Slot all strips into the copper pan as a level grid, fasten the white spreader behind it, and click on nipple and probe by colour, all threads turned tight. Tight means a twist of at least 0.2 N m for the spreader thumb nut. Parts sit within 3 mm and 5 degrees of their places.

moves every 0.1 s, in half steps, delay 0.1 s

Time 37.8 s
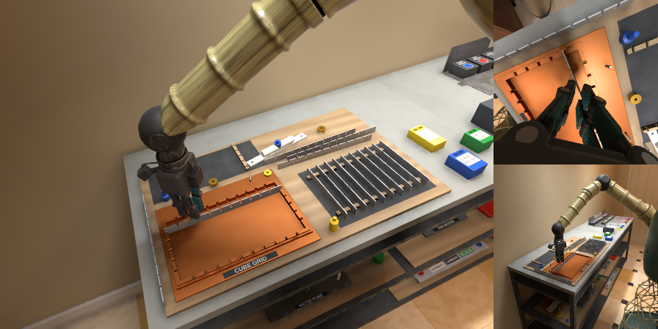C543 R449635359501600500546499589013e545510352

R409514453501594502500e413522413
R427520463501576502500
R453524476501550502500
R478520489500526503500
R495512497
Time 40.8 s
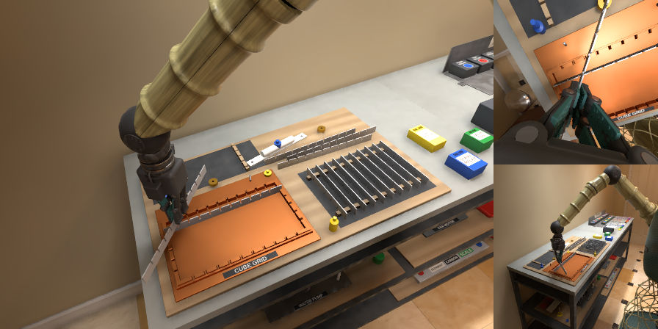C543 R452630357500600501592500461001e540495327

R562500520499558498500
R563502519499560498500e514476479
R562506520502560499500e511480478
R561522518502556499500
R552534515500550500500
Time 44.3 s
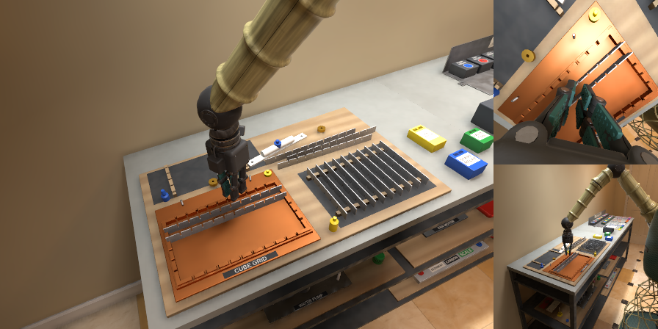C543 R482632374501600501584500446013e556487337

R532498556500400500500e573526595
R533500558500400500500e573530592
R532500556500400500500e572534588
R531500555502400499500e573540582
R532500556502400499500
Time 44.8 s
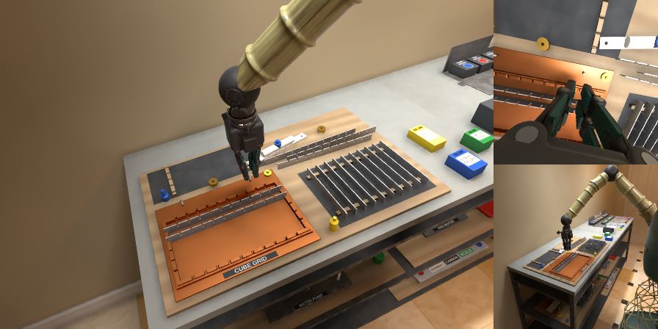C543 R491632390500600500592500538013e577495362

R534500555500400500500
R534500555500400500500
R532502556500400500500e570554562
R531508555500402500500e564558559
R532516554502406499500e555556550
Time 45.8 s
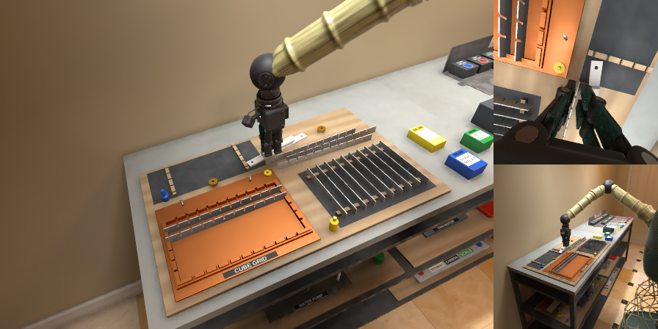C543 R506639415501600500463500593013e606520391

hold
hold
hold
R501514502502498499500
R501530504
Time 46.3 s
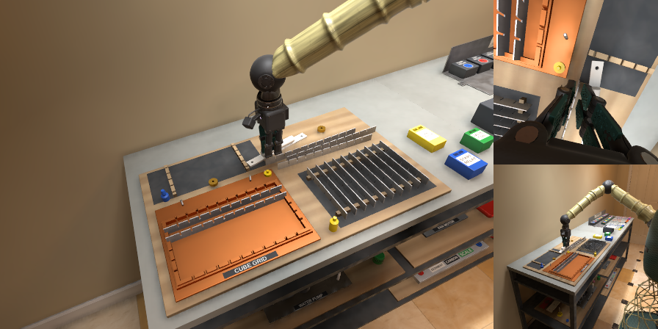C543 R506640415501600500462500593013e605520391

R501536504501498502500
R501530502
R502516499500500500500
R499506498
Re504508505
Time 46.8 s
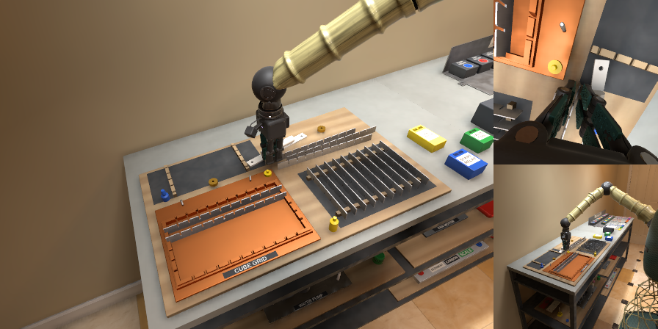C543 R506647415501600501461500592013e603522392

hold
hold
hold
R499500498500500500487
hold
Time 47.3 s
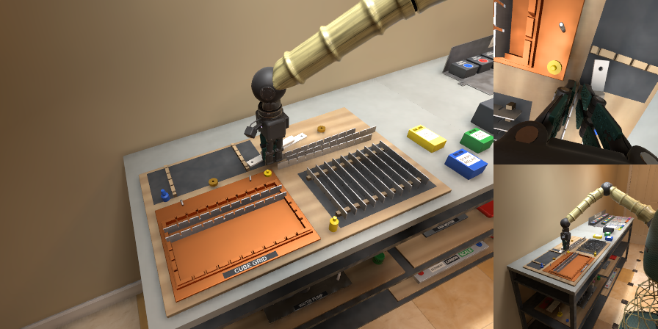C543 R506647415500600501461500592013e604523392

hold
hold
hold
hold
R499486496
R495466491
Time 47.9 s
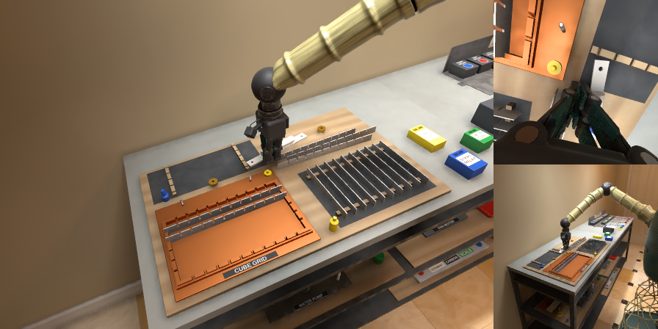C543 R506646415500600500461500592001e604523392

R481448477
R463440453
R448450434e462468474
R436468423e449478474
R434486420e438484473
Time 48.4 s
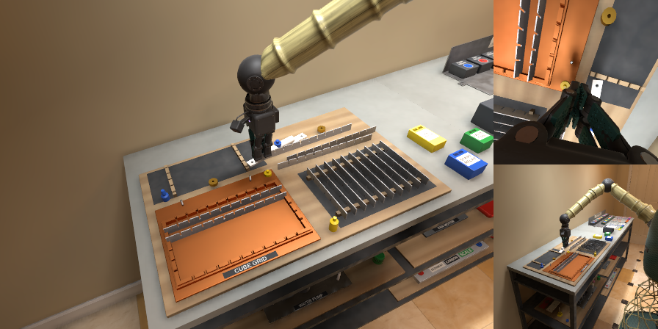C543 R495634402500600501462499592001e597515386

R433496418e431488471
R433498415e430490469
R432498414e430494469
R433498415
R433500418
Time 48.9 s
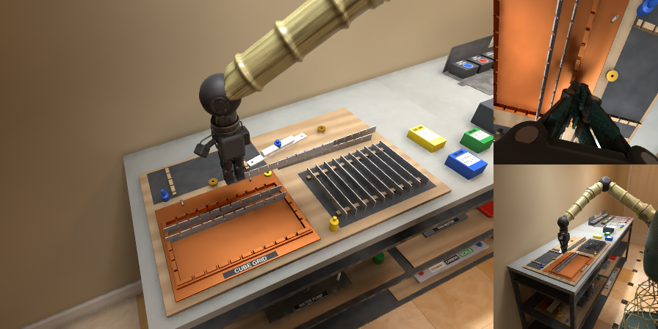C543 R476633380500600501462499592001e578512378

R434500417e430500464
R433500415e432504462
R434500417e431504458
R434500417e432504457
R435504419e432508457
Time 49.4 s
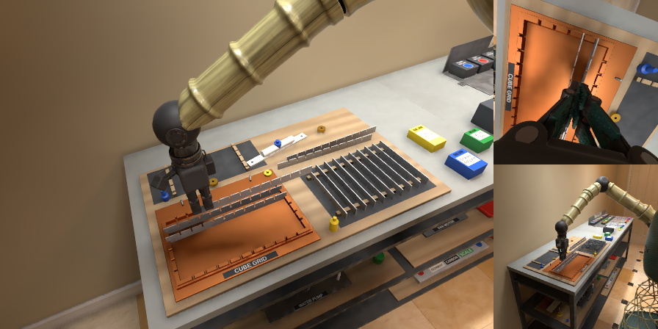C543 R457634357500600501462499592001e559513367

R440514425e434516458
R451524439
R469528464500500500500
R486524483
hold
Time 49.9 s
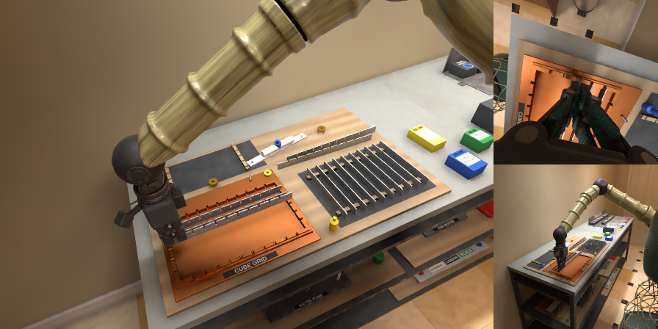C543 R446639344500600501462500592001e547517360

hold
hold
hold
R501506502502500496500
R501512502502500493500
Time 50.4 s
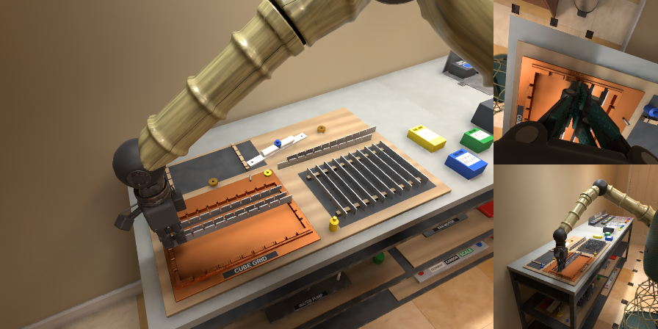C543 R446641344501600501462500592001e546518359

R500516500
R500516500
R500510500
R499504498
R498506497501500502500
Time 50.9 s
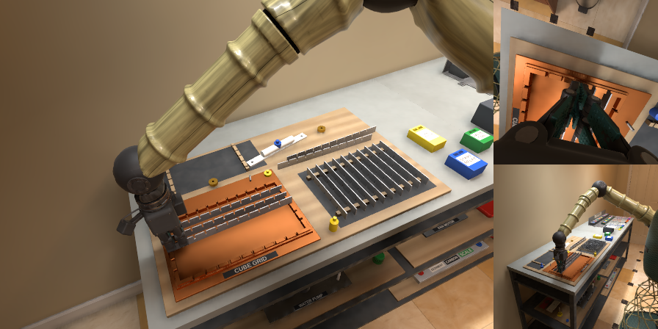C543 R446644344502600501462500592001e544519359

R500508497500500503500
R503506500
hold
hold
hold
R500502500500500500510
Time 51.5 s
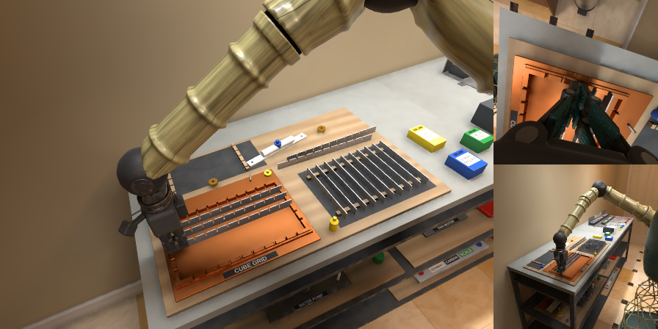C543 R446645344501600501462500592001e544520359

R500502500500500500507
hold
hold
R503488500
R505468503
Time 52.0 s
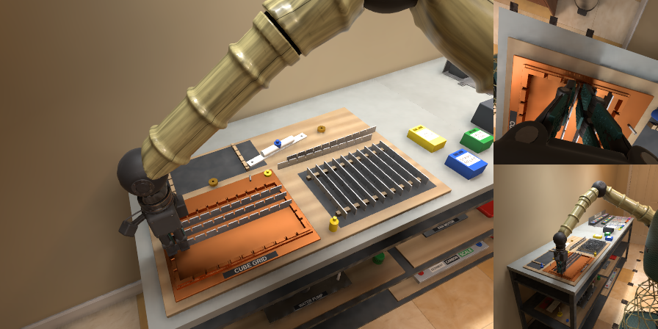C543 R446645344501600501462500592013e545519359

R522458518e534476514
R552464540e555472530
R573480557e570474539
R581492563e574478541
R583498562e574484541
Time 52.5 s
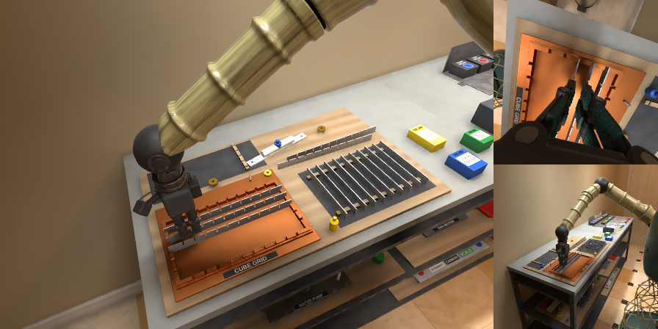C543 R456638352500600501462499592013e556513365

R583498562e572486540
R582498565e574488536
R582500565e574492536
R582500565e576494534
R583500562e578494530
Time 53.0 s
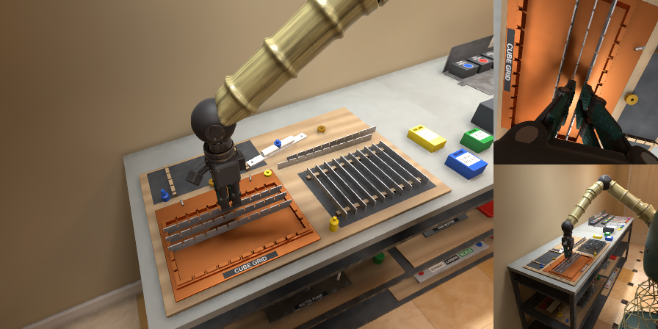C543 R479637369500600500462500592013e577510375

R584500564e579498529
R582498565502502499500e580500526
R583500562e580500523
R583500562e581504522
R581498563
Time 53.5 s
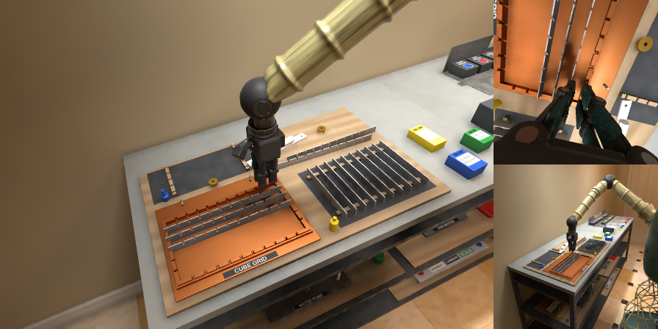C543 R505637388500600501462499593013e605509384

R582500565
R581498563e582510517
R581498561e584514515
R584500564e583514511
R584500564e580516508
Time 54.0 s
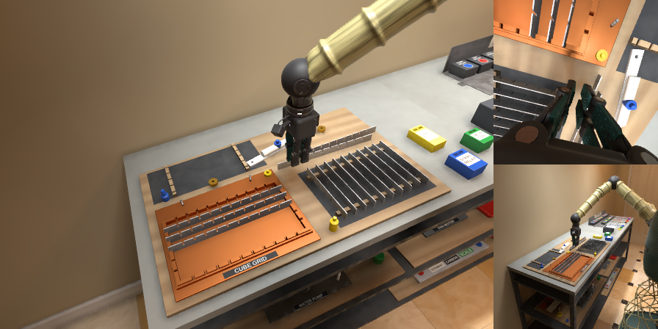C543 R528637405500600501462500593013e628512388

R581498563e579518506
R581498563e577518503
R583498562e574520500
R581500563e573522498
R581502563e568526499
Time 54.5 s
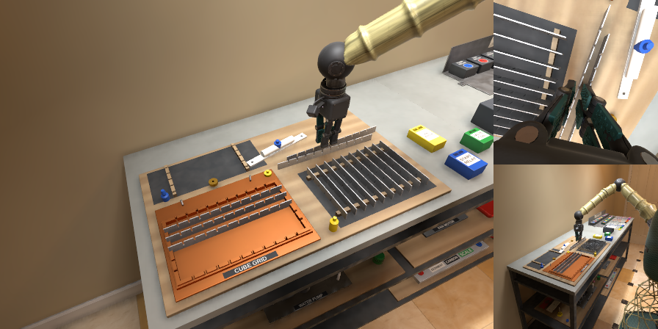C543 R548637421500600500462500593013e646517389

R576506560e561526500
R561512548
R540518532
R520516515
R507508505
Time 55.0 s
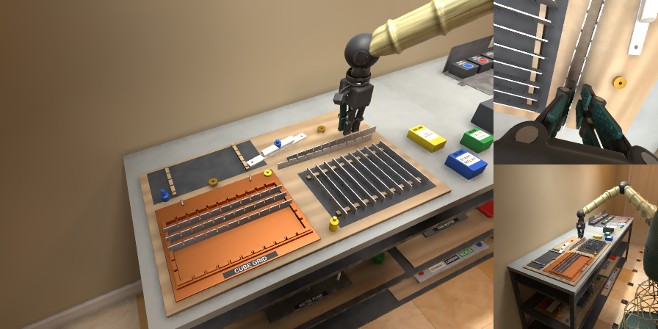C543 R567640435500600500462500593013e661524389

hold
hold
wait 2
R499498498
R498498497
hold
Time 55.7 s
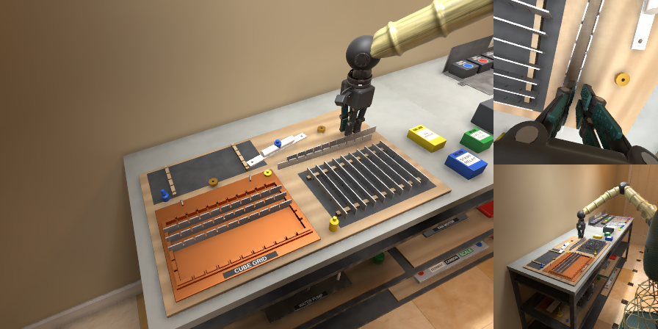C543 R568641436500600501462500593013e661524389

hold
hold
R498506497498500501500
R496516495
R498526497
R499528498
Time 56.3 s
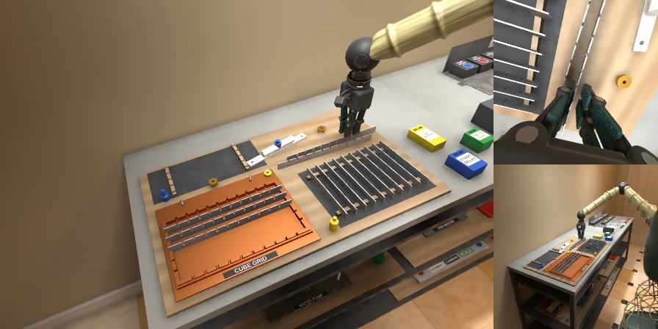C543 R567644435500600500462500593013e660525390

R500520500
R502508499
hold
R499498498
R497498500500500500487
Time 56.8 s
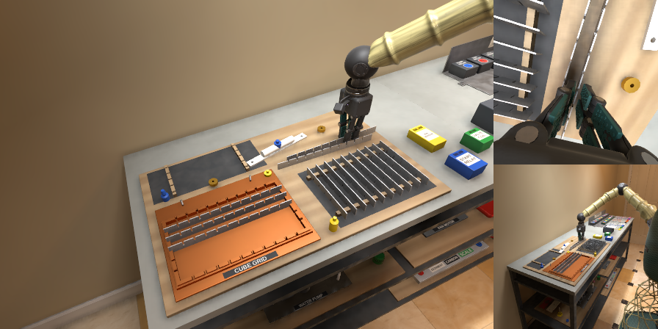C543 R567647435500600500462500593013e659526391

hold
hold
hold
R500496497
R495476494e506496495
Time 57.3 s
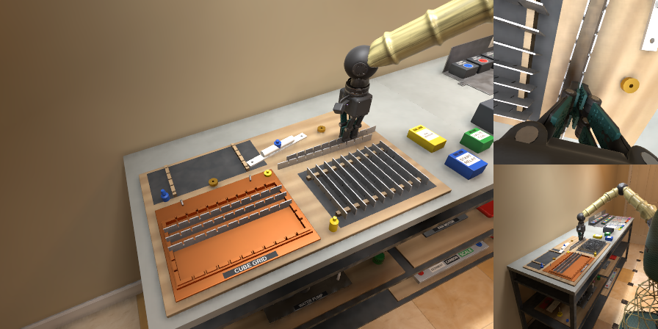C543 R567647435500600500462500593001e659526391

R489452486e510486490
R470442465e494472487
R450444443e474462487
R434460427e458460490
R427478420e445466495
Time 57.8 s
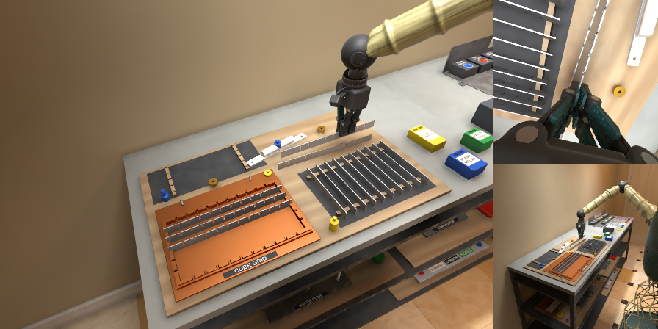C543 R559635426500600500462500593001e655518387

R427492418e436472497
R427498418e433474497
R427500418e429476495
R425498419e428476493
R426498416e424478491
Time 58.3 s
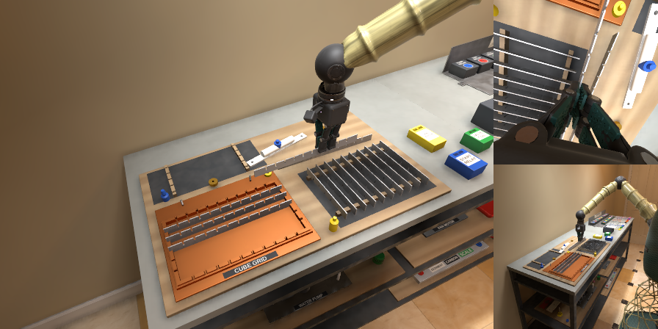C543 R541634407501600500463500593001e639511386

R427500418e420480489
R427500418e420482487
R427500418e418484483
R425498419e418484481
R425498419e417488479
